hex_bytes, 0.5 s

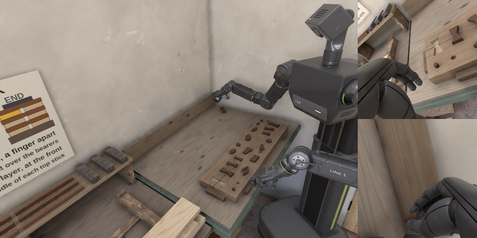R 231 729 1588, 8 89 45, -95 -7 32, 7, tips 12 32 104, 17 53 106, 4 50 106, -9 34 55, -18 33 50. L 265 682 629, -4 100 2, 94 5 -33, 50, tips 13 -8 104, 20 -70 105, 6 -71 106, -8 -34 55, -18 -33 50. Base. Camera 837, -5 47 88, 99 11 0

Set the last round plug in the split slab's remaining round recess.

D4778653B6D784053AFFF8008008008008008008008008008008008008008008007FD802801800800800627800800800800800800800800800800800800800800800800800800
